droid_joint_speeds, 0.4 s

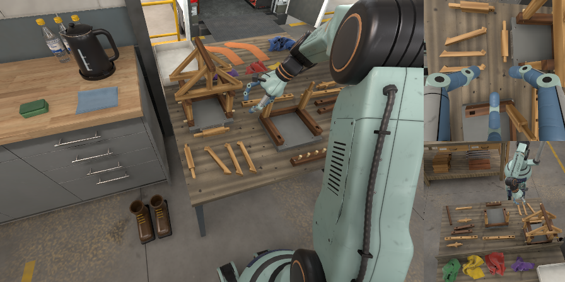R joints 26 31 87 37 63 -14, 534 -128 1019, 18 45 -88, 86 -50 -8, 51, tips 0 -34 146, 29 17 146, -29 17 146. Torso joints 283. Base. Head -17 53. Camera 43 188 1526, 58 -18 -80, -30 -96 0

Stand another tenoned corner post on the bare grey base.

[-0.66, 0.21, -0.11, -0.87, -0.57, 0.37, 0.63, 0.000, 0.000, 0.000, 0.000, 0.000, 0.000, 0.000, 0.000, 0.000, 0.000, 0.000, 0.000, 0.000, 0.00, 0.00]
